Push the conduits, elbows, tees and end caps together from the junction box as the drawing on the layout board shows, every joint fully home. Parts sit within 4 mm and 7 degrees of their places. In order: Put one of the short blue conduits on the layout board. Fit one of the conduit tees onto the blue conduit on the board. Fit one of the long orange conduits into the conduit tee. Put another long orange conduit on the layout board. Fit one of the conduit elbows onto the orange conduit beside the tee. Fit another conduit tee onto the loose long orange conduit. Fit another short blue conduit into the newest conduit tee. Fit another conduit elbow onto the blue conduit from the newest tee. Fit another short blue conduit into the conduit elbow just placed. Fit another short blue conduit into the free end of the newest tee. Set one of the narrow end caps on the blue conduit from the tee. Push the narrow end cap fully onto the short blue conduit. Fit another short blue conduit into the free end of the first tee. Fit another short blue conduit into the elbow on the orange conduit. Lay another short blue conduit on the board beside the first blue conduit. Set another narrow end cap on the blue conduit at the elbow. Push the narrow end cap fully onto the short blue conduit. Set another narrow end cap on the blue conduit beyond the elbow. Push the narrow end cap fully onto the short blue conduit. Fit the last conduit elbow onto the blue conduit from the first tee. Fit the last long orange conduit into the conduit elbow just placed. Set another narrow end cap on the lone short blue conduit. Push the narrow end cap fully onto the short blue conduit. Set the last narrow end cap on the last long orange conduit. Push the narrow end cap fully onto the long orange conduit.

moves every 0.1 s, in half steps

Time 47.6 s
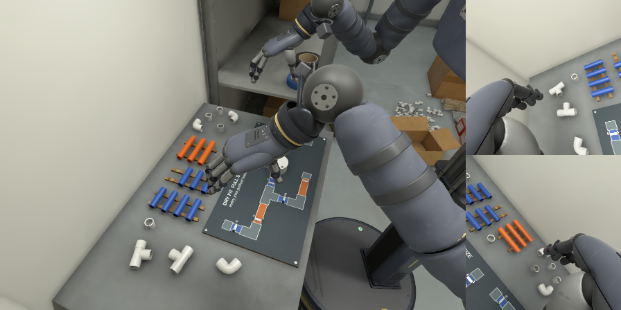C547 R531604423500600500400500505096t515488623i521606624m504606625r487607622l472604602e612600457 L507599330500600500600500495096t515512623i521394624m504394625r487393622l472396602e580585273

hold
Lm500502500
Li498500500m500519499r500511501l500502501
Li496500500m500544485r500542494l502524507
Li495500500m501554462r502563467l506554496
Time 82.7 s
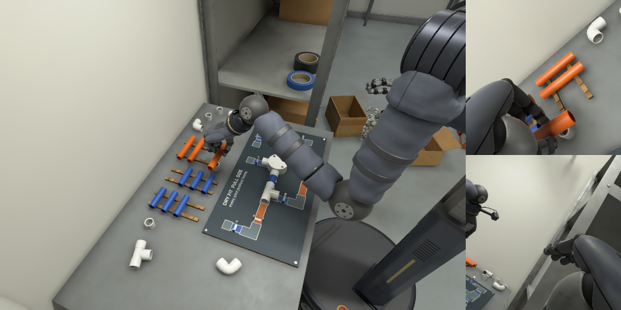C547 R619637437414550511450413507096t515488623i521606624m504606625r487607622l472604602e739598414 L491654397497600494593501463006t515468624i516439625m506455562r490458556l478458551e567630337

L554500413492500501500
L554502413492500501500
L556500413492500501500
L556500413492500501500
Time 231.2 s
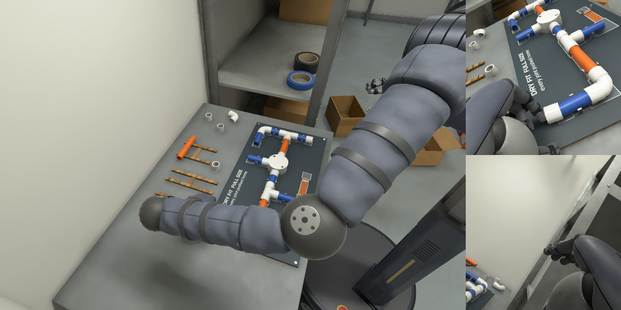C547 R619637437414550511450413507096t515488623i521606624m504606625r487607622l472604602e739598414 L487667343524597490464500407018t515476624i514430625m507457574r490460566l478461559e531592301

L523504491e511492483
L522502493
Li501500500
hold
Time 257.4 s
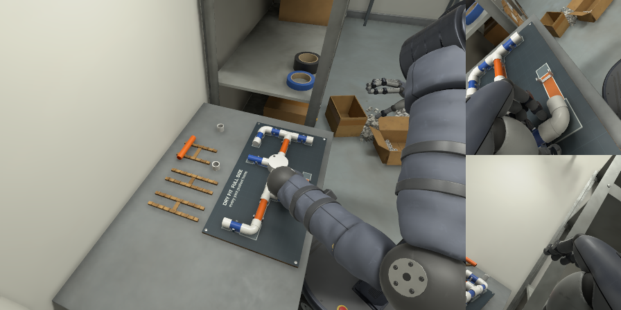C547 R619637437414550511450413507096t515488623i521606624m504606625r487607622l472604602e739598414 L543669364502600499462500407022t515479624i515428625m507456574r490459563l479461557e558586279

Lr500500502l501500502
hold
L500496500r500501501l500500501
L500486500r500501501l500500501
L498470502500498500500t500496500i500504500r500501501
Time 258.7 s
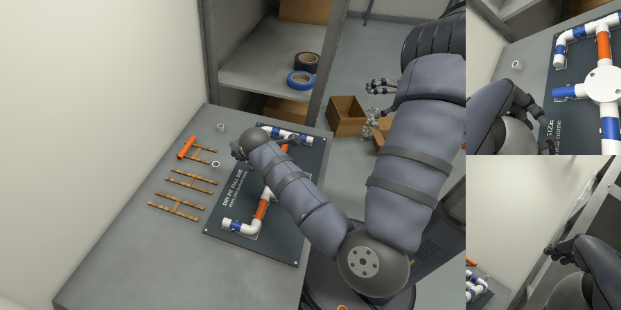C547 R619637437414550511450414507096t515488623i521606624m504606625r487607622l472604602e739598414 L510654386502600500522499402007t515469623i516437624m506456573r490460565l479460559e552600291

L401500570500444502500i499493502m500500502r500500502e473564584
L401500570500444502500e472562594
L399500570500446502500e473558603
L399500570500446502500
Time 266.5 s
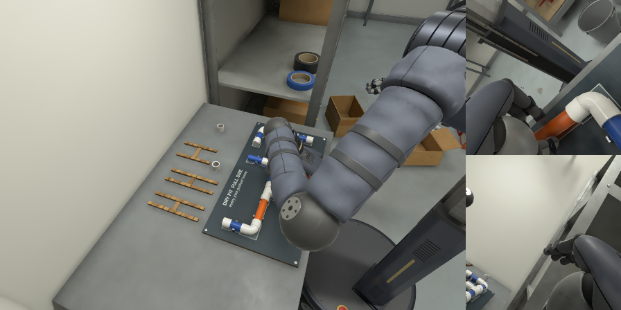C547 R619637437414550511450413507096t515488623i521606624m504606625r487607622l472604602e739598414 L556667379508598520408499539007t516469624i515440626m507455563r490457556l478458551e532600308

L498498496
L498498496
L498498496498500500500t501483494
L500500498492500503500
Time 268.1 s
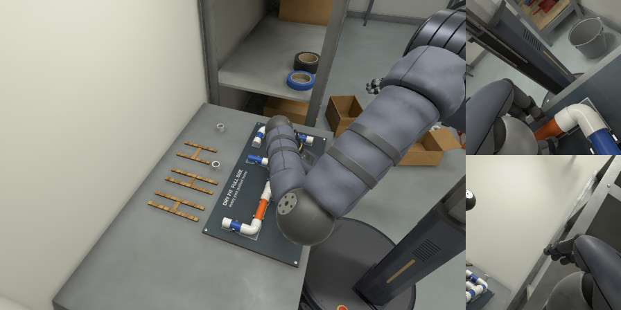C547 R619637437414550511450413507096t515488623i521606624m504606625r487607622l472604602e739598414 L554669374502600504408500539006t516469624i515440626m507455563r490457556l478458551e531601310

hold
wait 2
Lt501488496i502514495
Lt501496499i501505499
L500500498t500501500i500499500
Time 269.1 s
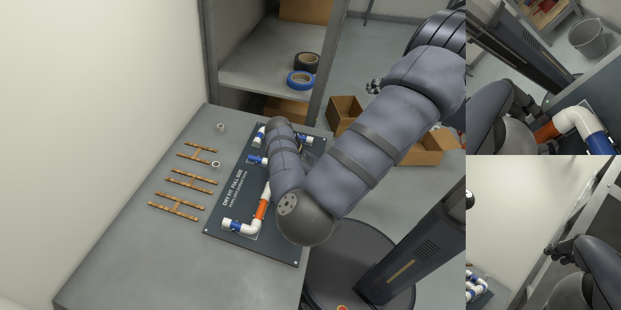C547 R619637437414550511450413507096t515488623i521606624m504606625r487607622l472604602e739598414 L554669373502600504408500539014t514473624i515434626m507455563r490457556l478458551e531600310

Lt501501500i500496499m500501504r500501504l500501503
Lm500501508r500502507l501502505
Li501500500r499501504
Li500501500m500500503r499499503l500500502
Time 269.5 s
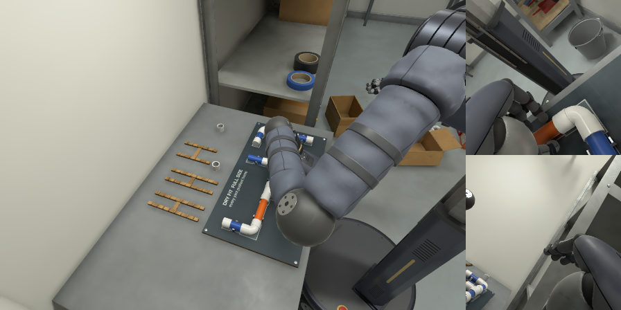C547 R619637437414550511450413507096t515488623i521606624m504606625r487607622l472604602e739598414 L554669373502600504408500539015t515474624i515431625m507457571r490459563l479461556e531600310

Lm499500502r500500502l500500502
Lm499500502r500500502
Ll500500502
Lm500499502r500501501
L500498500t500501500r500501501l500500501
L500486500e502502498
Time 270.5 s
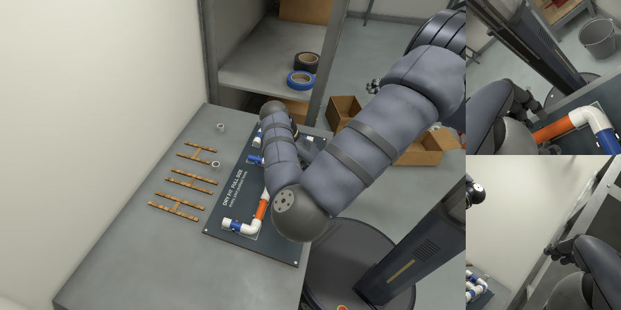C547 R619637436414550511450413507096t515488623i521606624m504606625r487607622l472604602e739598414 L550656378500600499403500525023t515480624i515427625m506456574r490460566l479461560e528599311

L444470567482440503500
L439488572480434501500
L437496574480434499500
L435502572482434497500
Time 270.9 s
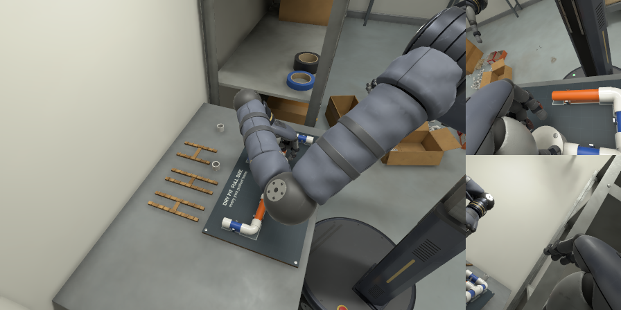C547 R619637437414550511450413507096t515488623i521606624m504606625r487607622l472604602e739598414 L536654393504599485403501477024t515480624i515427625m506456574r490460566l479461560e527604321

L435502572482434495500
L435500572482434493500
L433500572485434491500
L433502570485434489500
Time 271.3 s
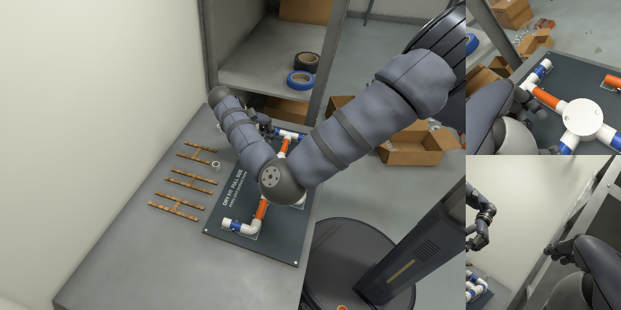C547 R619637437414550511450413507096t515488623i521606624m504606625r487607622l472604602e739598414 L523654408521595478425501434024t515480624i515427625m506456574r490460566l479461560e525607333

L434502568487434487500
L434502568489434485500
L434502568491434485500
L434502566493434484500
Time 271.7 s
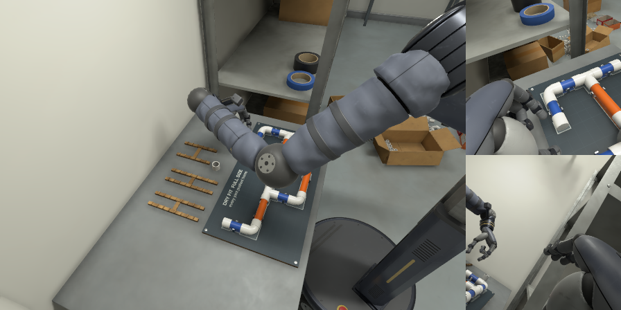C547 R619637437414550511450413507096t515488623i521606624m504606625r487607622l472604602e739598414 L509654423542590485465500406024t515480624i515427625m506456574r490460566l479461560e524608344

L434502566495434484500
L434504564497434482500
L434504564499434482500
L434512562503434482500
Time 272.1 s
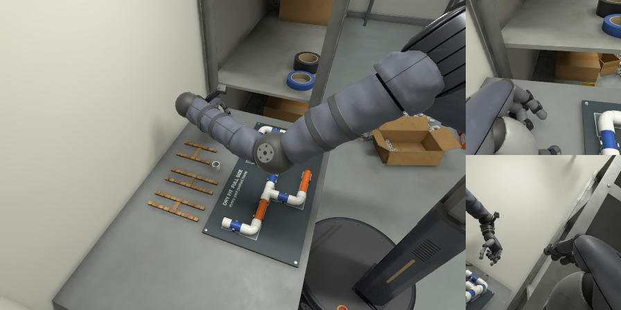C547 R619637437414550511450413507096t515488623i521606624m504606625r487607622l472604602e739598414 L496654438557582507513500401024t515480624i515427625m506456574r490460566l479461560e524608353

L438520558505436484500
L455530545505450488500
L470532530502468494500
L485522513500484498500
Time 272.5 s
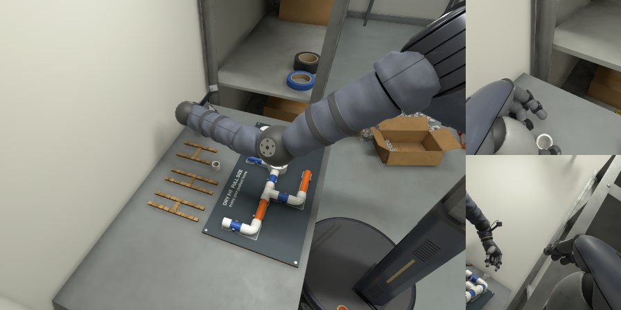C547 R619637437414550511450413507096t515488623i521606624m504606625r487607622l472604602e739598414 L487660447559576528544499410024t515480624i515427625m506456574r490460566l479461560e526609360

hold
L500502498
hold
L500504498
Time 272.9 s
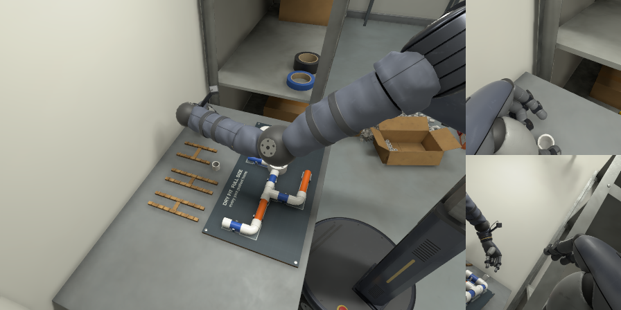C547 R619637436414550511450413507096t515488623i521606624m504606625r487607622l472604602e739598414 L487660447558576528544499410024t515480624i515427625m506456574r490460566l479461560e527609360

L500522500502500502500
L500542500
L500546500
L500540500
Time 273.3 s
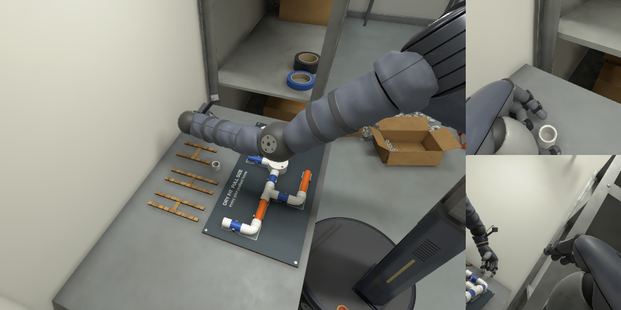C547 R619637437414550511450413507096t515488623i521606624m504606625r487607622l472604602e739598414 L487668447557577529544500410024t515480624i515427625m506456574r490460566l479461560e527609364

L500528500
L502518500
hold
hold
Lt500496500i500504500
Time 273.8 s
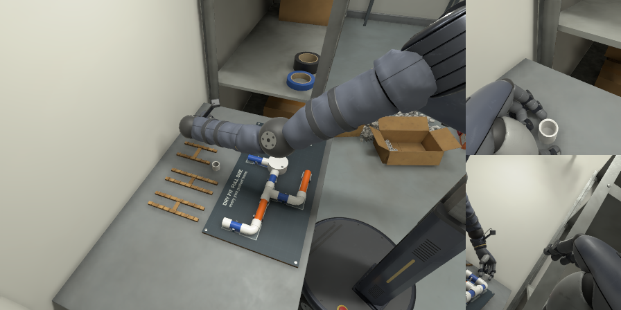C547 R619637437414550511450413507096t515488623i521606624m504606625r487607622l472604602e739598414 L487671447557577529544501410024t515480624i515427625m506456574r490460566l479461560e528609367

Lt500495500i500505500
Li500505500
Lt500497500i500505500
Lt500497500i500505500
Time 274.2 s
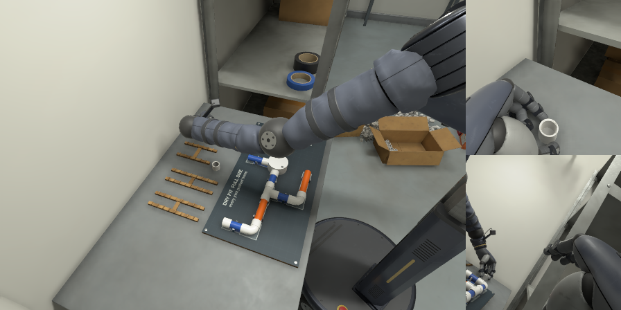C547 R619637437414550511450413507096t515488623i521606624m504606625r487607622l472604602e739598414 L487671447557577529544501410016t515475624i516433625m506456574r490460566l479461560e528609367

Lt500497500i500505500
Lt500497500i500505500
Lt499500500i500502499
Lt500494499i501507498m500500499r500500499l500500499
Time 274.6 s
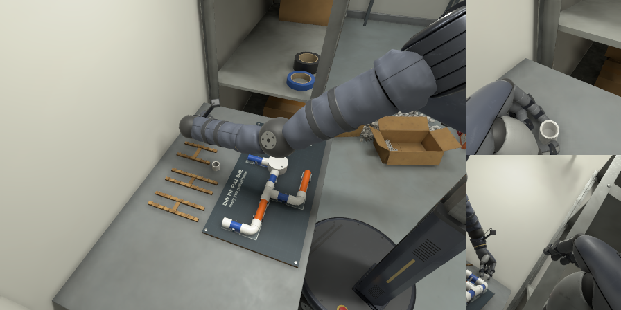C547 R619637437414550511450413507096t515488623i521606624m504606625r487607622l472604602e739598414 L487671447557577529544501410013t515474624i516436625m506456574r490460566l479461560e527609366

Lt501487497i502513496m500500497r500500497l500500497
Lt502482495i502515495
Lm500500497r500500497l501500497
Lt501482495i502516495m500500497r500500497
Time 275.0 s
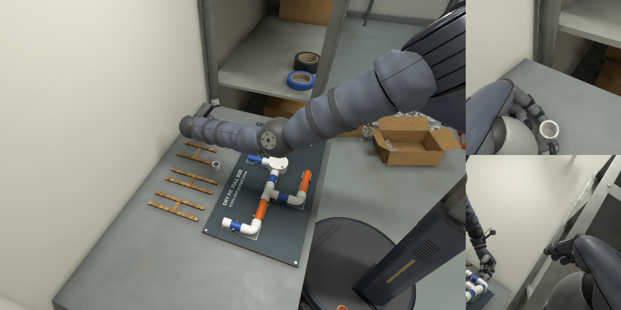C547 R619637437414550511450413507096t515488623i521606624m504606625r487607622l472604602e739598414 L487671447557577529544501410011t515473624i515438625m506456571r490460562l479461556e527609366

L500500500m500500497l501499498
Lm500500497r500500497l500500498
L500498500
L500484500t502483495m500500497r500499497l500500498
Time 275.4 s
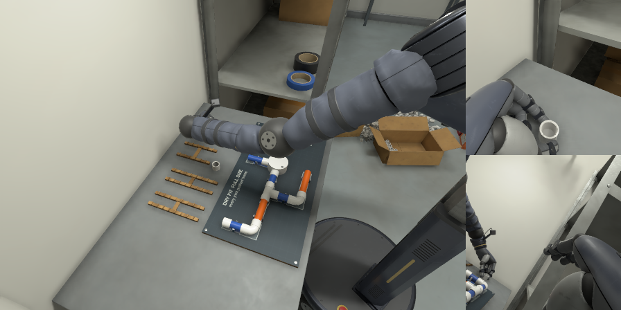C547 R619637437414550511450413507096t515488623i521606624m504606625r487607622l472604602e739598414 L487671447557577529544500410011t515472624i515438625m506456567r490460559l479460554e527609366

L500466498
L502438496498502504500m500500497r500499498l500499498
L507418490493506512500
L518412475488518529500m500499498r500499499l500499499
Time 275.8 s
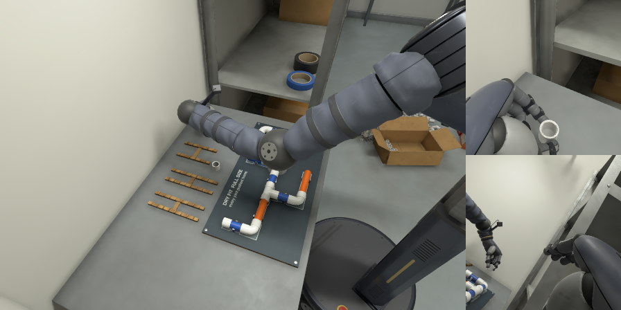C547 R619637437414550511450413507096t515488623i521606624m504606625r487607622l472604602e739598414 L488657446553581524542500409011t515472624i515438625m506455564r490459557l478459552e527610358

L533424460483528547500
L541452453480532557500
L543478453484534559500r499499499l500499499
L541494453488534559500
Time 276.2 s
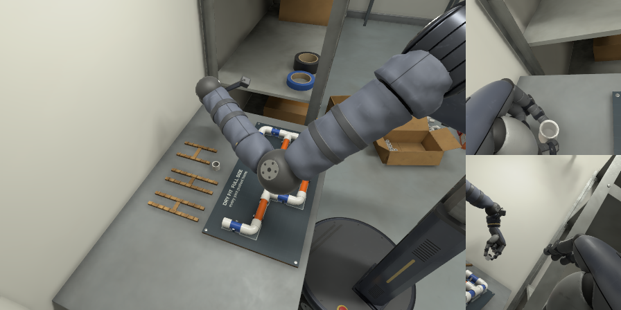C547 R619637437414550511450413507096t515488623i521606624m504606625r487607622l472604602e739598414 L495649435517598504519501402011t515472624i515438625m506455563r490458556l478458551e525608341

L541498451490534561500
L541500447494534562500
L542500445498534562500
L542502445504534562500
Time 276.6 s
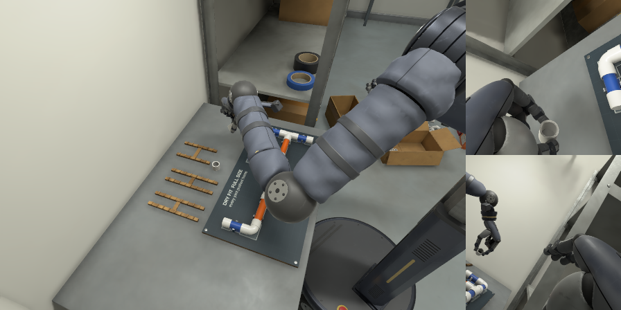C547 R619637437414550511450413507096t515488623i521606624m504606625r487607622l472604602e739598414 L502649423471596502494500400011t515472624i515438625m506455563r490457556l478458551e527605323

L540506444508534561500
L538518444510534561500
L535534446512532559500
L531566454513526549500
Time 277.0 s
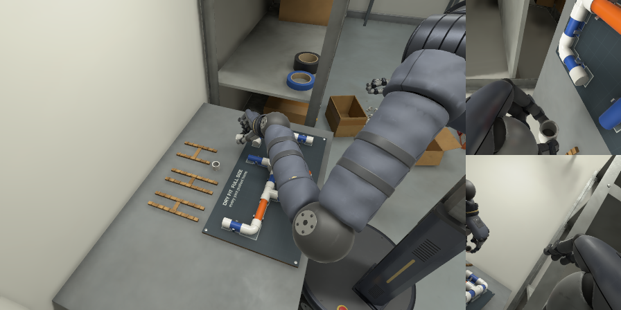C547 R619637437414550511450413507096t515488623i521606624m504606625r487607622l472604602e739598414 L508654412436574521470500405011t515472624i515438625m506455563r490457556l478458551e537602304

L522590465512520537500
L511580481507512520500
L503550492
L498524500
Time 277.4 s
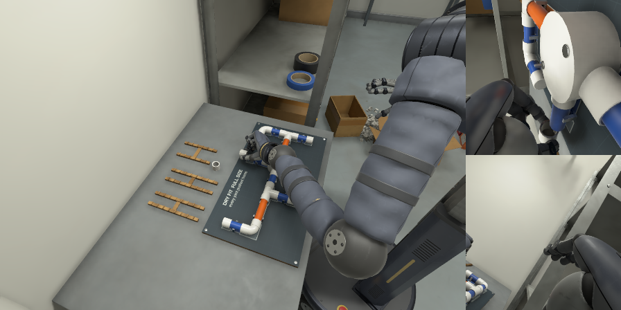C547 R619637437414550511450413507096t515488623i521606624m504606625r487607622l472604602e739598414 L510667409429564529463500407011t515472624i515438625m506455563r490457556l478458551e550608300

hold
hold
hold
hold
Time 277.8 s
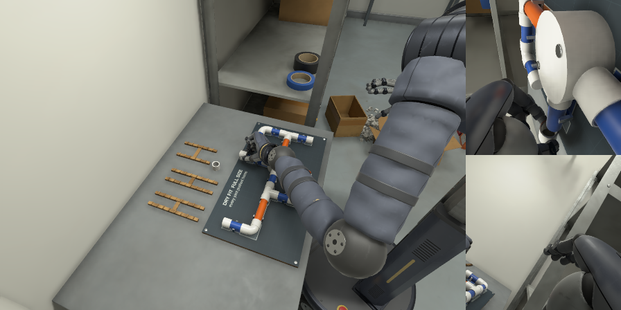C547 R619637436414550511450413507096t515488623i521606624m504606625r487607622l472604602e739598414 L510668409429564528463500407011t515472624i515438625m506455563r490457556l478458551e551609300

L502504500500498500500
L506508498
L508508497
L506502496
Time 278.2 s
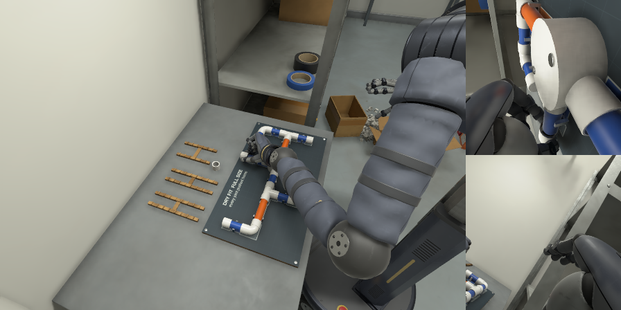C547 R619637437414550511450413507096t515488623i521606624m504606625r487607622l472604602e739598414 L511669408429564528464500407011t515472624i515438625m506455563r490457556l478458551e553610300

L508500497
L512500495
hold
hold
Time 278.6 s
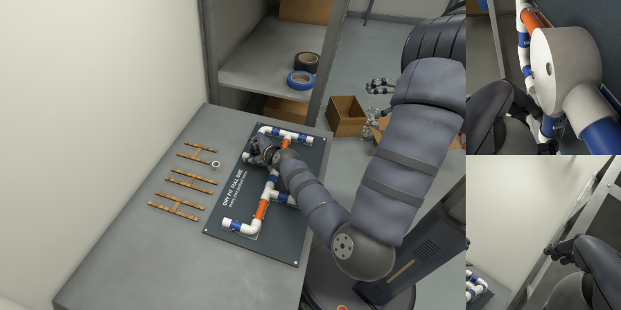C547 R619637437414550511450413507096t515488623i521606624m504606625r487607622l472604602e739598414 L513669408428564528464500407011t515472624i515437625m506455563r490457556l478458551e554610300

L504500500
hold
Lt501487497i502513496
Lt500496499i500504499
Lt500501500i500499500
Lt500502500i500498500
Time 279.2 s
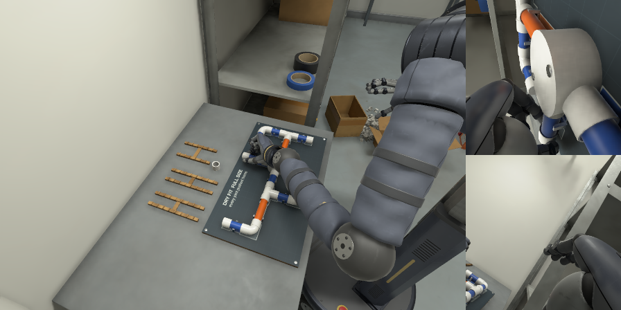C547 R619637437414550511450413507096t515488623i521606624m504606625r487607622l472604602e739598414 L513669408429564528464500407014t514474624i515436626m506455563r490457556l478458551e554610300

Lt501503500i500497500
Lt501504500i500496500
Lt500503500i500496500m500500501
Lt500499500i500497500m500499503r500503503l500501501
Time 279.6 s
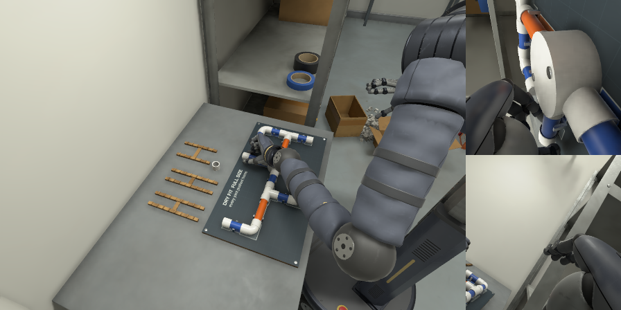C547 R619637437414550511450413507096t515488623i521606624m504606625r487607622l472604602e739598414 L513669408429564528464500407019t515478624i515431626m506455564r490458556l478458551e554610300

Lt500499500m500500506r500502506l501502505
L498500500498498496500m500500506r500501504l501502504
L494498502497500490500m500503506r500500506l501501505
L486494507492500475500m500502504l501501504
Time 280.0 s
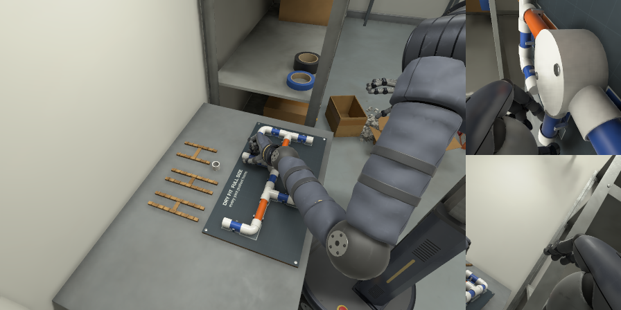C547 R619637436414550511450413507096t515488623i521606624m504606625r487607622l472604602e739598414 L513669408432569527464500407018t515476624i515430626m507456571r490460563l479460556e551609300

L477492509484502461500m500501504r500500504l500501504
L474492506481502455500l500500502
L476494504481500455500
L478494503483500457500r500500501
